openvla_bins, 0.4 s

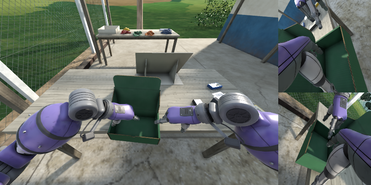R 129 145 397, -10 62 78, -96 -28 9, 71, tips 15 -12 123, 15 106 124, 6 44 74, -10 41 66. L -61 135 432, -5 55 83, -97 17 -17, 72, tips 15 12 123, 16 -106 124, 6 -43 75, -10 -40 66. Base. Head 0 43. Camera 1291, 0 -73 -68

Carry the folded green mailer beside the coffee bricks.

109 135 135 140 128 98 189 128 128 128 128 128 128 128 128 128 128 128 128 87 131 125 153 161 163 190 128 128 128 128 128 128 128 128 128 128 128 128 128 128 128 128 128
